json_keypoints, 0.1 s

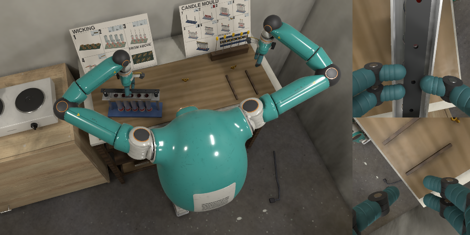R 329 -401 1123, 2 1 -100, 85 -53 1, 27, tips 0 -22 146, 12 21 147, -12 21 146. L 378 227 1059, -1 0 -100, -95 30 1, 14, tips 0 18 129, 12 -13 131, -12 -13 130. Base. Camera -417 200 2193, 46 -11 -88, -27 -96 -2
{"right": {"points": [326.6, -401.5, 1242.7, 308.7, -388.5, 1122.5, 348.3, -413.0, 1123.0], "thumb": [0.0, -22.3, 145.6], "index": [11.5, 21.5, 146.7], "middle": [-11.5, 21.3, 146.4]}, "left": {"points": [379.1, 226.8, 1178.9, 361.4, 232.2, 1059.1, 393.8, 222.1, 1058.7], "thumb": [0.0, 17.6, 129.4], "index": [11.5, -13.4, 130.5], "middle": [-11.5, -13.4, 130.3]}, "base": [0.0, 0.0, 0.000]}

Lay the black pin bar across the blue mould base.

{"right": {"points": [326.7, -401.5, 1242.6, 308.7, -388.5, 1122.3, 348.6, -413.1, 1122.8], "thumb": [0.0, -22.4, 145.5], "index": [11.5, 21.9, 146.7], "middle": [-11.5, 21.4, 146.4]}, "left": {"points": [379.4, 226.8, 1172.1, 368.1, 230.2, 1052.3, 387.2, 224.2, 1052.0], "thumb": [0.0, 3.5, 119.9], "index": [11.5, -0.7, 123.8], "middle": [-11.5, -1.8, 124.5]}, "base": [-0.1, -0.2, 0.000]}
